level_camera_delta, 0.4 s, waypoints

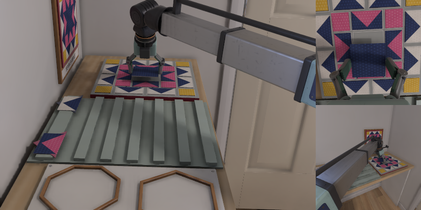R -26 462 1212, 1 94 34, 100 -1 -2, 88. Base. Camera 510, 2 44 90, 100 -4 0

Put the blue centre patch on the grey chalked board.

R502513537500499500496 B500500500
